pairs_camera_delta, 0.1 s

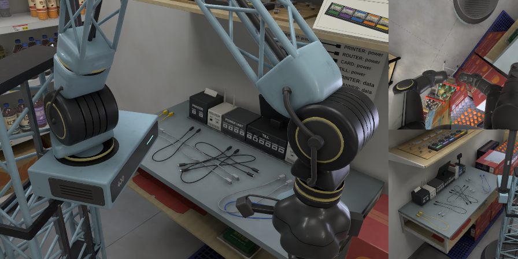R 158 239 540, -2 87 49, 24 -47 85, 22, tips 0 -24 158, 30 125 157, 0 21 160, -30 125 157. Base. Camera 851, 2 -87 -49

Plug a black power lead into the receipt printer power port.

position x=+0 y=+0 z=+1 rotation rx=+0.0 ry=+0.0 rz=+0.0 grip=+1 thumb thumb_x=+0 thumb_y=+0 thumb_z=+0 index index_x=+0 index_y=+0 index_z=+0 middle middle_x=+0 middle_y=+1 middle_z=+0 ring ring_x=+0 ring_y=+0 ring_z=+0 | base forward=-1 left=+0 turn_left=+5.8
